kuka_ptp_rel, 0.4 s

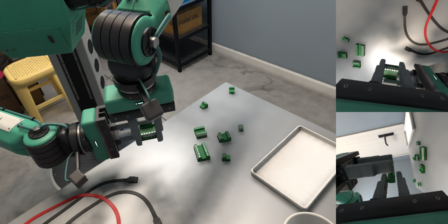R joints 63 -18 -73 50 -36 37 1, 550 423 113, -19 98 1, -1 1 -100, 21. L joints -53 123 44 94 111 -77 -142, 587 429 117, -5 -1 -100, 19 -98 0, 30. Torso joints 576. Camera 939 514 473, -76 -9 -64, -2 99 -12

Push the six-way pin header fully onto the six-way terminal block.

R: PTP_REL {A1 0.01, A2 -0.08, A3 -0.01, A4 -0.19, A5 0.01, A6 0.08, A7 0.01}
R: GRIP(0.0)
L: PTP_REL {A1 -0.02, A2 0.03, A3 0.07, A4 -0.10, A5 0.03, A6 -0.08, A7 -0.62}
L: GRIP(0.0)
